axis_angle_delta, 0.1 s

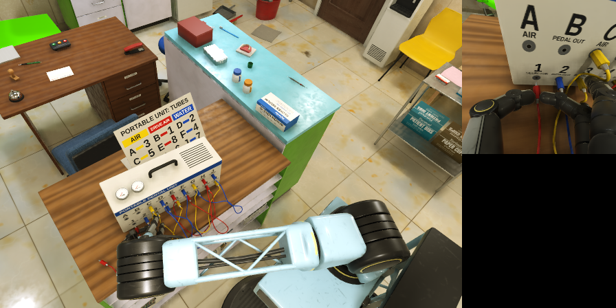R 688 301 43, 77 -28 -57, -27 -96 11, 6, tips 0 -19 160, 30 95 176, 0 11 160, -30 96 175. Base. Camera 147 449 1303, 36 -47 -80, -70 -71 9

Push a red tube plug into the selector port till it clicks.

position: 0.3 -0.1 0.2; rotation: -0.05 0.41 -0.91 1.0; gripper: 0.0; thumb: 0.0 1.8 -1.1; index: 0.0 -0.1 0.0; middle: 0.0 -2.5 -1.7; ring: 0.0 -0.1 0.1
base: 0.0 0.0 0.0
